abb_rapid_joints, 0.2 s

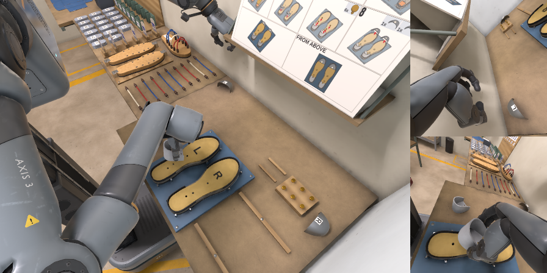R joints -13 64 -34 135 59 -55 -23, 287 -173 955, -21 -5 -98, 35 93 -12, 49, tips 17 12 124, 26 78 125, 6 78 125, -13 42 57. L joints 65 50 -79 90 78 -32 -18, 653 78 1057, 21 5 -98, -37 93 -3, 12, tips 17 -26 107, 26 -66 109, 6 -44 75, -13 -40 66. Torso joints 860. Base. Camera 199 -577 1529, 27 54 -79, 86 -51 -6
T_ROB_R: MoveAbsJ [-12.8,63.7,-34.4,134.6,59.2,-54.7,-22.5], vmax, fine, tool0;
T_ROB_R: g_MoveTo 49.3;
T_ROB_R: Set_thumb [16.8,12.2,123.6];
T_ROB_R: Set_index [26.4,77.8,124.5];
T_ROB_R: Set_middle [5.6,78.1,124.9];
T_ROB_R: Set_ring [-13.5,41.9,57.1];
T_ROB_L: MoveAbsJ [64.6,50.5,-79.1,90.2,78.0,-32.2,-17.6], vmax, fine, tool0;
T_ROB_L: g_MoveTo 12.2;
T_ROB_L: Set_thumb [17.4,-26.4,107.3];
T_ROB_L: Set_index [25.7,-66.4,109.1];
T_ROB_L: Set_middle [5.6,-43.8,74.6];
T_ROB_L: Set_ring [-13.1,-40.4,66.2];
Set_torso [860.1];
Set_base [0.0,0.0,0.0];

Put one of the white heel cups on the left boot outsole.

T_ROB_R: MoveAbsJ [-16.0,67.4,-34.7,136.6,61.6,-50.6,-32.9], vmax, fine, tool0;
T_ROB_R: g_MoveTo 34.2;
T_ROB_R: Set_thumb [17.7,22.7,122.8];
T_ROB_R: Set_index [26.3,72.7,123.9];
T_ROB_R: Set_middle [5.6,72.1,123.8];
T_ROB_R: Set_ring [-13.2,41.1,57.5];
T_ROB_L: MoveAbsJ [64.6,50.5,-79.1,90.3,77.9,-32.2,-17.5], vmax, fine, tool0;
T_ROB_L: g_MoveTo 12.4;
T_ROB_L: Set_thumb [17.4,-26.6,107.3];
T_ROB_L: Set_index [25.9,-66.7,109.0];
T_ROB_L: Set_middle [5.6,-43.8,74.7];
T_ROB_L: Set_ring [-13.2,-40.4,66.3];
